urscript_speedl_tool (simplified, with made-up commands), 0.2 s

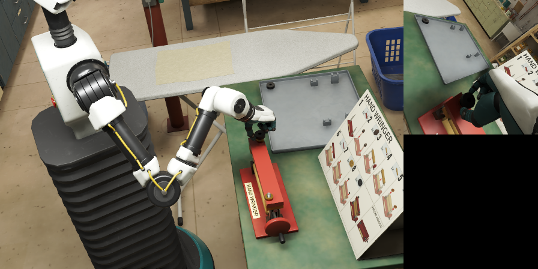R 32 1108 1215, 0 100 0, 80 0 60, 20, tips 17 24 124, 14 73 126, 6 45 74, -10 41 66, -21 40 60. Base. Camera 1291, -9 66 74, 99 14 0

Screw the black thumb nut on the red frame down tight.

speedl(in_tool([0.001, -0.001, 0.002, 0.00, 0.00, 0.00]), a=5)
rq_move(202)
set_thumb([-0.067, 0.016, -0.001])
set_index([0.059, -0.016, 0.000])
set_middle([0.000, 0.000, 0.000])
set_ring([0.000, 0.000, 0.000])
set_little([0.000, 0.000, 0.000])
set_base([0.000, 0.000, 0.00])
